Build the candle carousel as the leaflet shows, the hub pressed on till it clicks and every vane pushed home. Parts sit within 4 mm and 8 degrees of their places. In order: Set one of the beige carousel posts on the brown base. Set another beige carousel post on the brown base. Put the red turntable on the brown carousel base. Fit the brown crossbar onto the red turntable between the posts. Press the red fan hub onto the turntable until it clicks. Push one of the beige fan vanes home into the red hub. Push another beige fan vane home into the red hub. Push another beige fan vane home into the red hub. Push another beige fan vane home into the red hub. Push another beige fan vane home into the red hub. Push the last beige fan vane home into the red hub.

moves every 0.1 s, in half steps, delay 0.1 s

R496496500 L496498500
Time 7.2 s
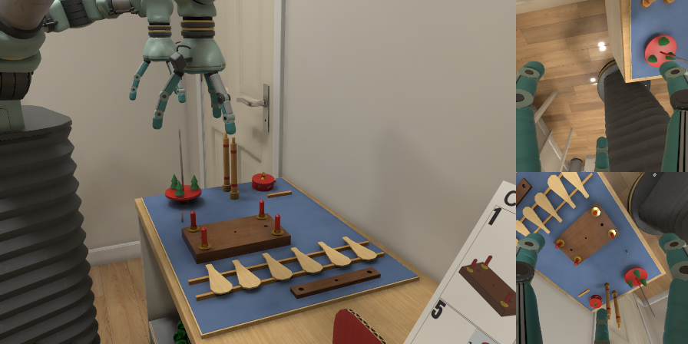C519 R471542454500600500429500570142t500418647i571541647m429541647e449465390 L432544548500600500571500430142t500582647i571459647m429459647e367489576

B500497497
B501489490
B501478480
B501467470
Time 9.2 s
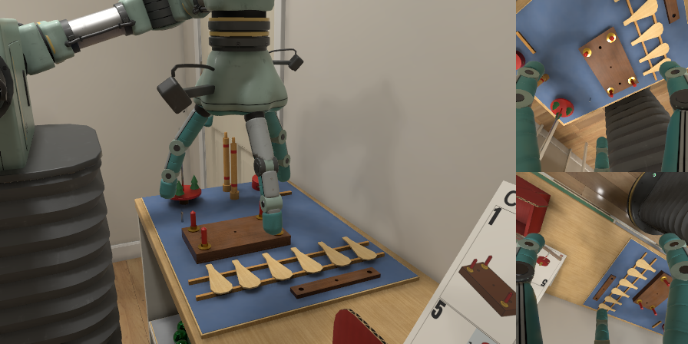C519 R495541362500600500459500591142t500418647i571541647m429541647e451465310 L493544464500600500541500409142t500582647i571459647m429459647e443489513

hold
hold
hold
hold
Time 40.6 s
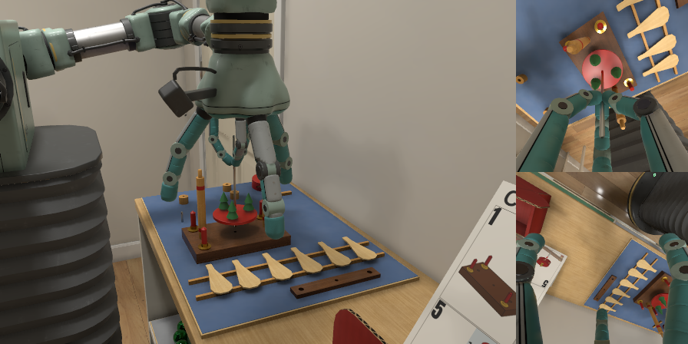C519 R495542361500600500459500591142t500418647i571541647m429541647e450466309 L486562457500600500541500409000t500508646i507496647m493496647e445500515

L496510500
L496510500
L497512501
L497512501
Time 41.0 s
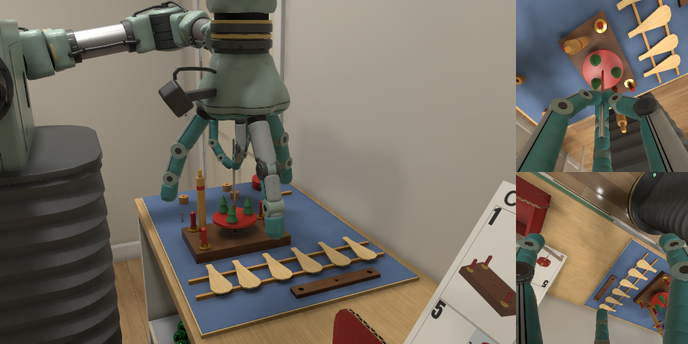C519 R495542361500600500459500591142t500418647i571541647m429541647e450466309 L486563457500600500541500409000t500508646i507496647m493496647e445501515

L497512501
L497512501
L497512501
L497512501
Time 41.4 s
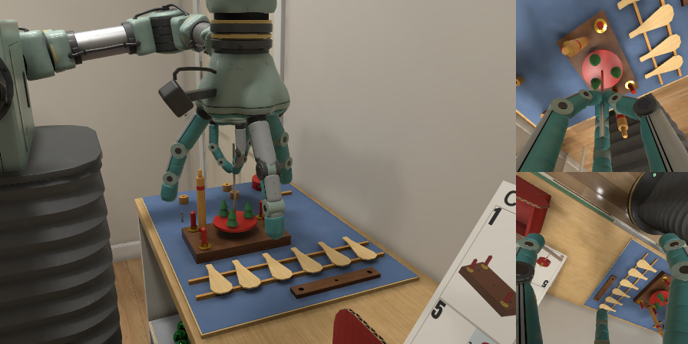C519 R495542361500600500459500591142t500418647i571541647m429541647e450466309 L486566457500600500541500409000t500508646i507496647m493496647e445503515

L497510501
L497510501
L497510501
L497508501
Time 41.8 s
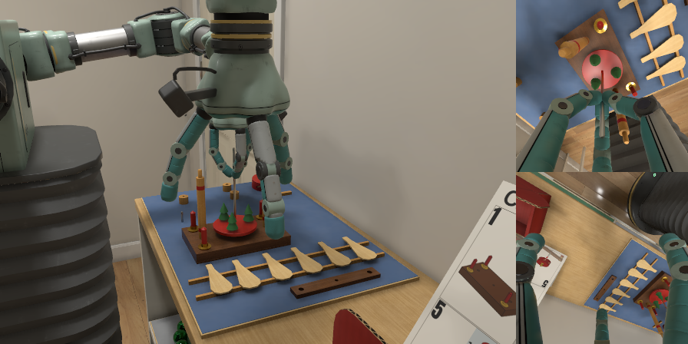C519 R495542361500600500459500591142t500418647i571541647m429541647e450466309 L486568457500600500541500409000t500508646i507496647m493496647e445504515

L496506500
Lt500492495i490506494m510506494
L497498501
hold
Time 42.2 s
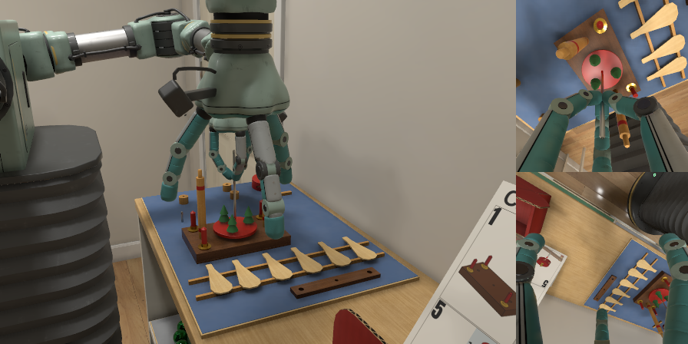C519 R495542361500600500459500591142t500418647i571541647m429541647e450466309 L486569457500600500540500409000t500508646i507496647m493496646e445505515

hold
hold
hold
hold
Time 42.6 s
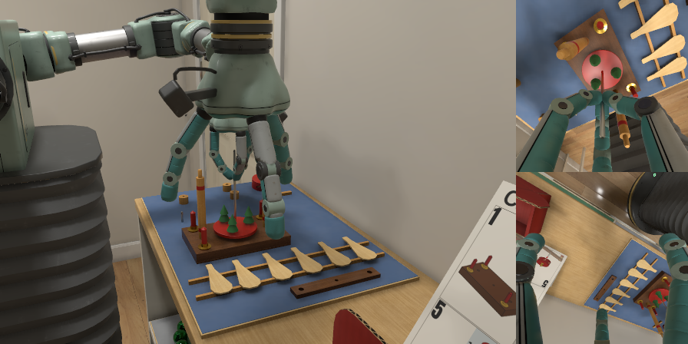C519 R495542361500600500459500591142t500418647i571541647m429541647e450466309 L486569457500600500541500409000t500509646i507496647m493496647e445505515

Lt500492496i491505494m509505495
L495498502t500496498i496503497m504503497
Lt500501500i500500501m499500500
Lt500502500i501499500m499499500
Lt500503500i502499500m498499500
Lt500504500i503498499m497498500
Lt500508500i508495500m492495500
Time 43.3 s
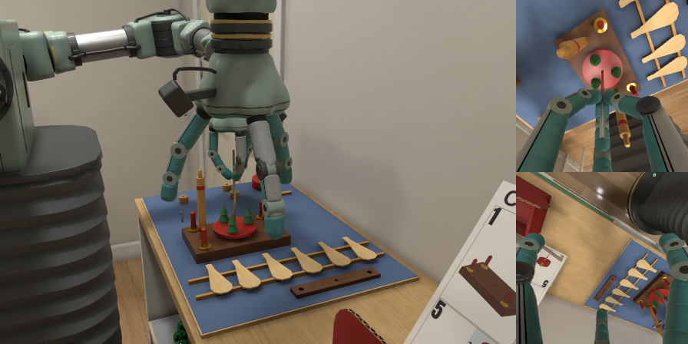C519 R495542361500600500459500591142t500418647i571541647m429541647e450466309 L486569457500600500541500409005t500512646i509495647m491495647e445505515

Lt500509500i510494500m490494500
hold
Lt500504500
hold
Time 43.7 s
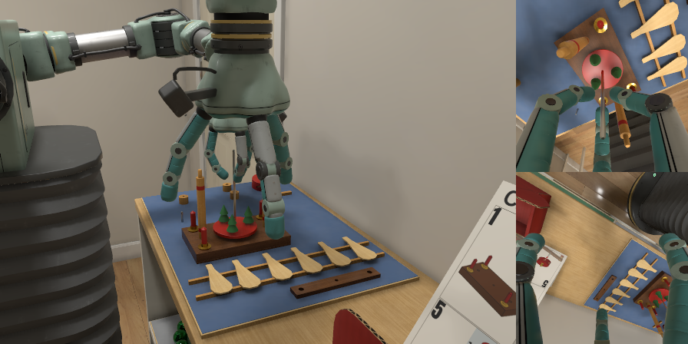C519 R495542361500600500459500591142t500418647i571541647m429541647e450466309 L486569457500600500541500409024t500520646i517490647m483490647e445505515

L497488501
L497476501
L497452501
L497424503
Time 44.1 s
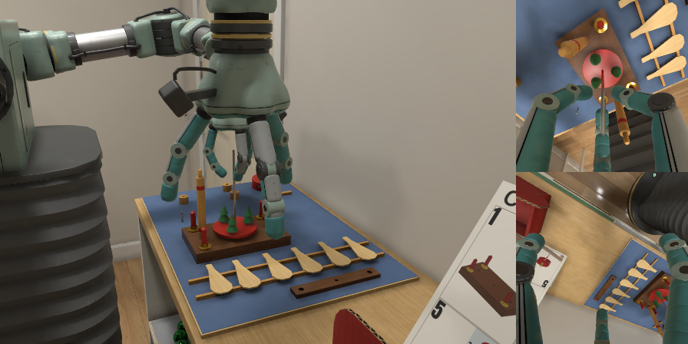C519 R495542361500600500459500591142t500418647i571541647m429541647e450466309 L486566457500600500541500409028t500522646i519489647m481489647e445503515

L491400509
L483386519
L469390534
L456406555
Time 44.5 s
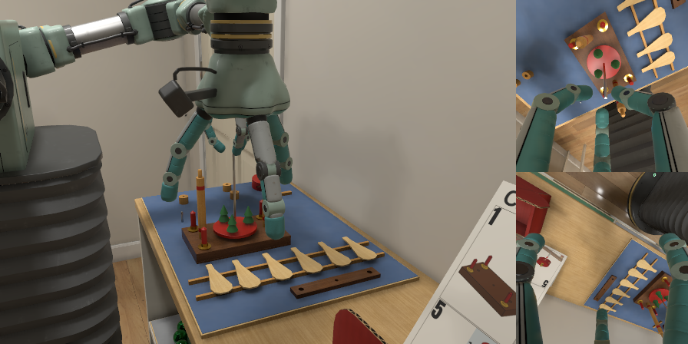C519 R495542361500600500459500591142t500418647i571541647m429541647e450466309 L484551459501600500540500409028t500522646i519489647m481489647e442492516

L439434578
L426460596
L417480607
L412490612
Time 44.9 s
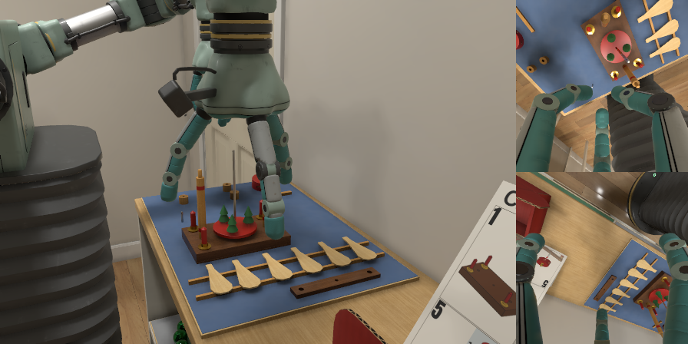C519 R495542361500600500459500591142t500418647i571541647m429541647e450466309 L475542473501600500541500409028t500522646i519489647m481489647e431487528

L411496615
L409498615e396514594
L411500614
L415500606
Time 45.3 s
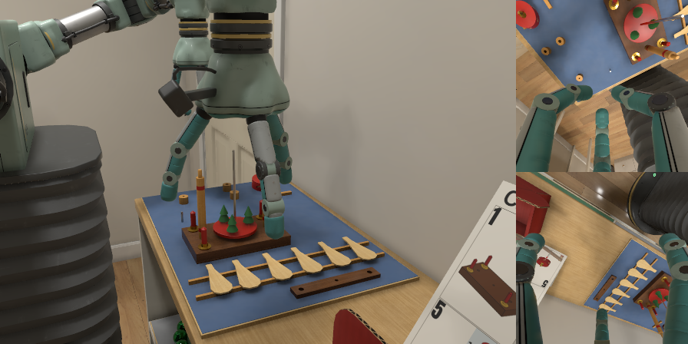C519 R495542361500600500459500591142t500418647i571541647m429541647e450466309 L463542488501600500540500409028t500522646i519489647m481489647e419487540

L428500592
L444498571
L462498546
hold
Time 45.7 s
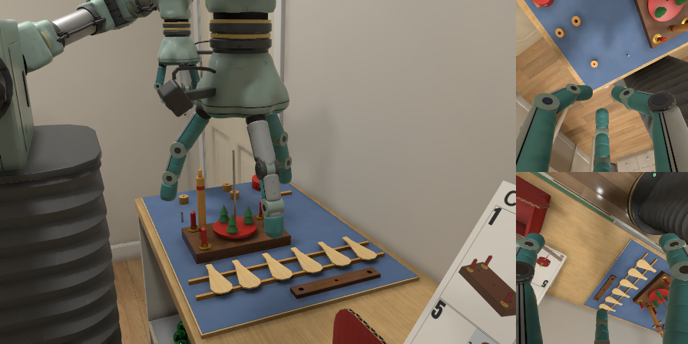C519 R495542361500600500459500591142t500418647i571541647m429541647e450466309 L452542502501600500540500409028t500522646i519489647m481489647e403489551

hold
hold
hold
hold
R497492512
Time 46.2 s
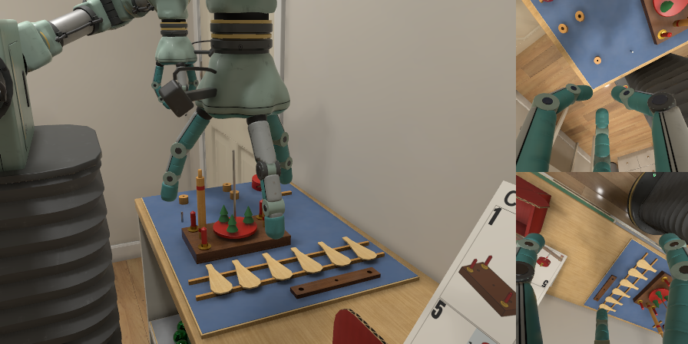C519 R495542361500600500459500591142t500418647i571541647m429541647e451466309 L451542504500600500541500409028t500522646i519489647m481489647e400490553

R497486525
R499474550
R501462575
R502452597
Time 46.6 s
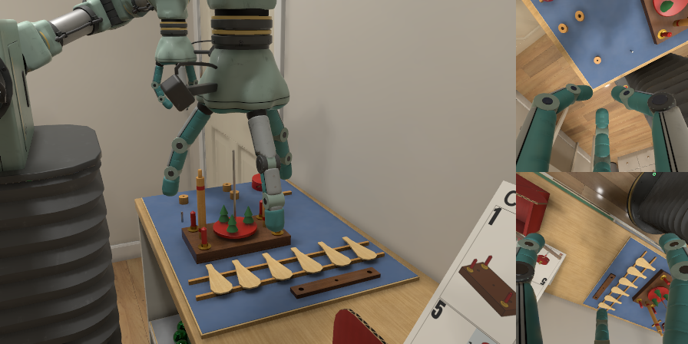C519 R496540366500600500459500591142t500418647i571541647m429541647e453462314 L451542504500600500541500409028t500522646i519489647m481489647e400490552

R503446611
R501444619e544460592
R500444621e548472588
R501446615e552488578
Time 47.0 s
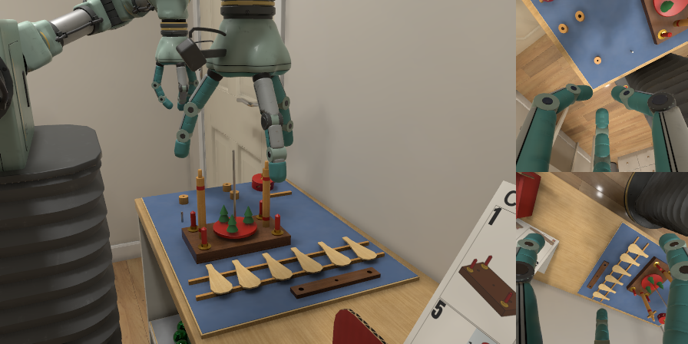C519 R497532382500600499459501591142t500418647i571541647m429541647e459455327 L451542504500600500541500409028t500522646i519489647m481489647e400490552

R500450603e552498570
R501460581e548508555
R500470559e539514540
R500482535e527512523
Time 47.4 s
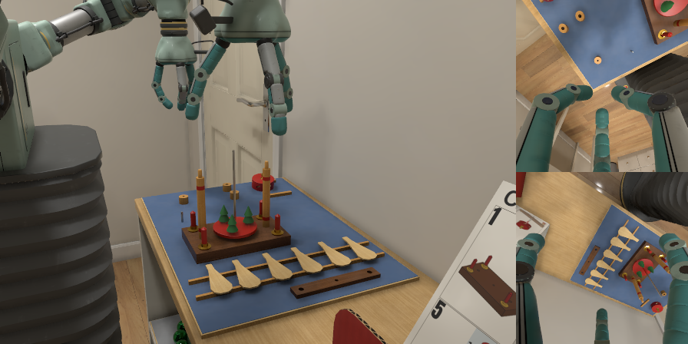C519 R497525397500600499459500591142t500418647i571541647m429541647e464454335 L451542504500600500541500409028t500522646i519489647m481489647e400490552

Re517508512
hold
hold
hold
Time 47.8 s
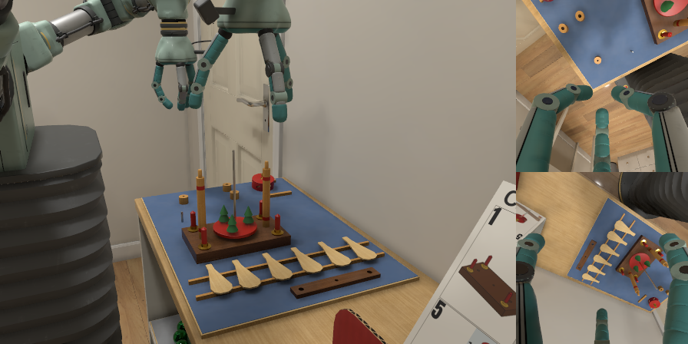C519 R497523401500600500459500591142t500418647i571541647m429541647e467456338 L451542504500600500541500409028t500522646i519489647m481489647e400490553

hold
hold
R496496498
hold
hold
R496496498
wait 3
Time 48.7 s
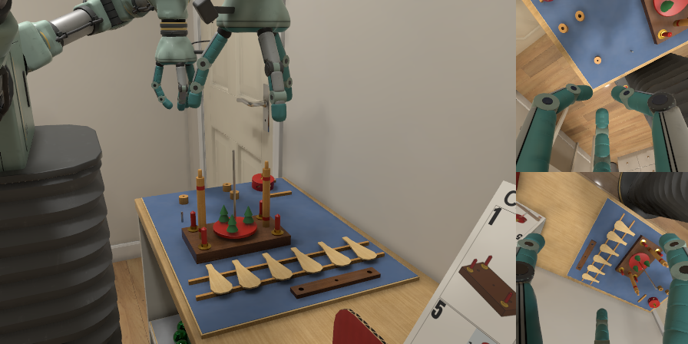C519 R497523401500600500459500591142t500418647i571541647m429541647e467456337 L451542504500600500541500409028t500522646i519489647m481489647e400490553

R500494496501498498500
R503490488504494495500
R506484476509488491500e481502469
R511480466515480487500e469504453
R514474454517474481500e458506437
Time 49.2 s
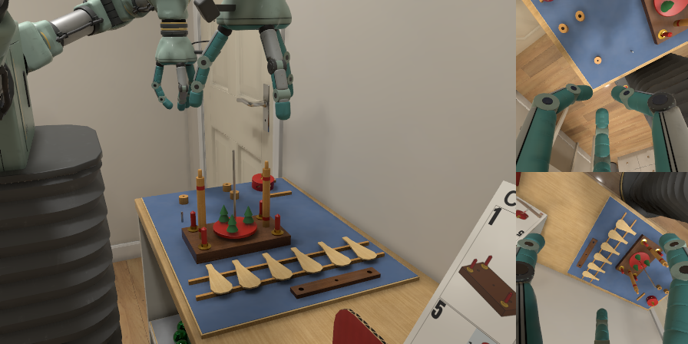C519 R498521399503600504455498589142t500418647i571541647m429541647e465456333 L451543504500600500541500409028t500522646i519489647m481489647e400490553

R515470447521468477500e450512425
R517468444524462471500e445522414
R515470443526456468500e441532407
R512472444527450464500e439546402
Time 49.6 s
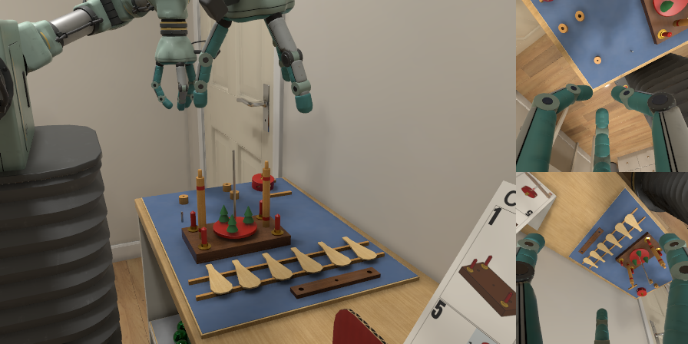C519 R502517391515597518438495579142t500418647i571541647m429541647e456459320 L451542504500600500541500409028t500522646i519489647m481489647e400490552

R510472449528444458500e439558402
R506474459528442453500e444572405
R502478470528440449500e450580412
R498480484527440446500e459588420
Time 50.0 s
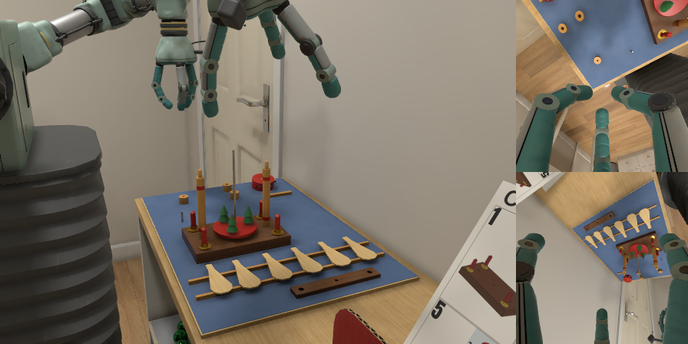C519 R504513384528588539417502556142t500418647i571541647m429541647e446469304 L451542504500600500541500409028t500522646i519489647m481489647e400490552

R495480496526438443500e470594431
R491480509524440443500e482596443
R489478519522444442500e493594457
R486478527518448445500e499588464
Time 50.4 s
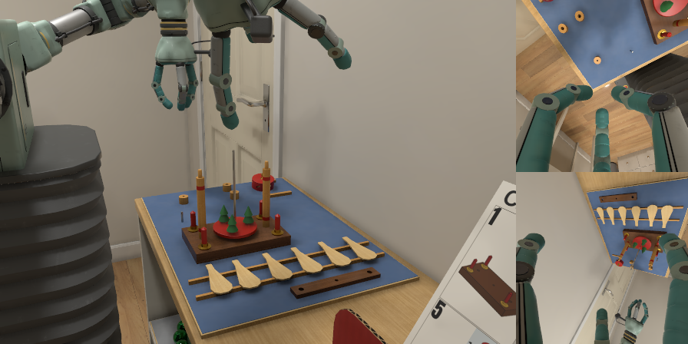C519 R503510385536571560407523528142t500418647i571541647m429541647e442484294 L451542504500600500541500409028t500522646i519489647m481489647e400490552

R484476530517454448500e508578477
R483478532515460452500e510570483
R482478531513466457500e515558491
R484482526510474467500e515546496
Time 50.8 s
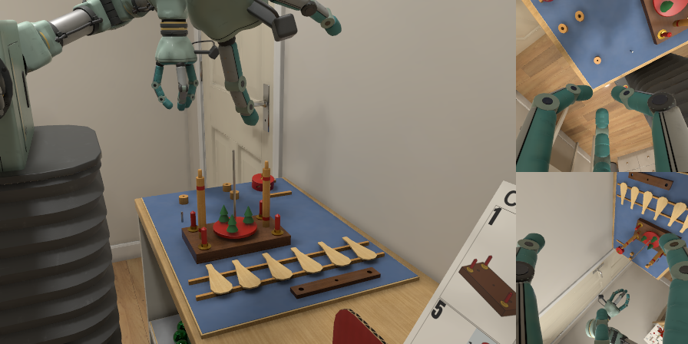C519 R502506390538556574412546510142t500418647i571541647m429541647e443496291 L451542504500600500541500409028t500522646i519489647m481489647e400490552

R486486520506482476500e512532497
R491490511504490486500e509518500
Re504508500
hold
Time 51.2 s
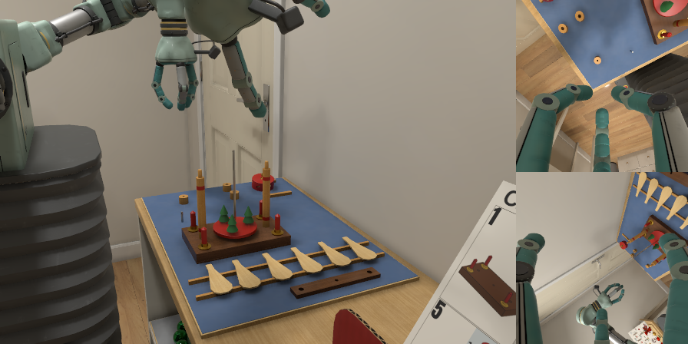C519 R500504393537549579417555505142t500418647i571541647m429541647e444500290 L451542504500600500541500409028t500522646i519489647m481489647e400490552

R496498500
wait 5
R494498499
hold
hold
hold
hold
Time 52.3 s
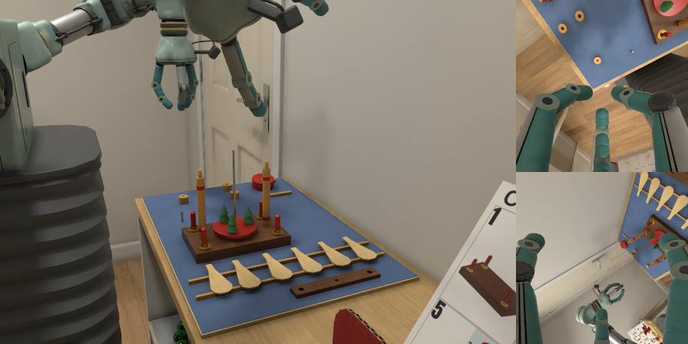C519 R500505393537549579417555505142t500418647i571541647m429541647e444500290 L451542504500600500541500409028t500522646i519489647m481489647e400490552

R496498498
R498502495499502502500
R500508491499504506500
R502514486500506511500e504514500
R505520480498510514500e509524500
R509528475497512521500e513532499
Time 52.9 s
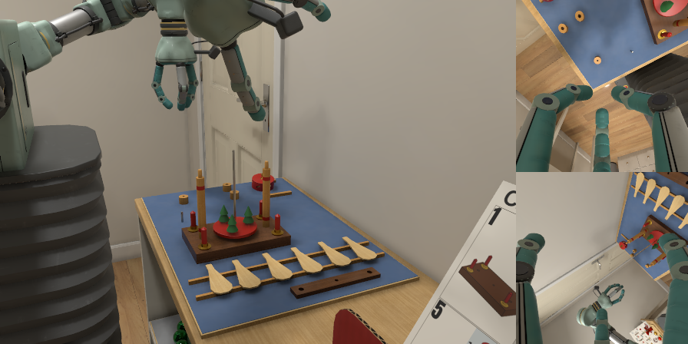C519 R501507391537551577415551507142t500418647i571541647m429541647e444501290 L451542504500600500541500409028t500522646i519489647m481489647e400490552

R511534472496514524500e515534500
R511540470496516529500e520534505
R510546469494518532500e522536505
R509550471492522536500e527538508
